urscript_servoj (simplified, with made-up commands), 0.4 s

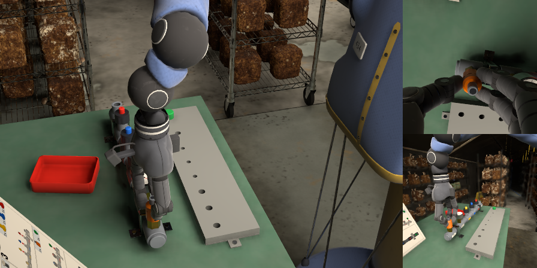R joints 123 -5 -116 91 -62 32 -92, 702 227 92, 2 -4 -100, 14 -99 4, 16, tips 0 -20 175, 15 19 178, -15 19 178. Torso joints 571. Camera 832 1075 862, -21 -79 -58, -97 25 1
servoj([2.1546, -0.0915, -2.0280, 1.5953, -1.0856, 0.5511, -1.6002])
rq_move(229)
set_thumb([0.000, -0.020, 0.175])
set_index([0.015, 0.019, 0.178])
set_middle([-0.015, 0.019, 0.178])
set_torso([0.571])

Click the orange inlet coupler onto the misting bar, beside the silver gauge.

servoj([2.1709, -0.0868, -2.0194, 1.5945, -1.0958, 0.5683, -1.6052])
rq_move(212)
set_thumb([0.000, -0.025, 0.176])
set_index([0.015, 0.025, 0.179])
set_middle([-0.015, 0.024, 0.178])
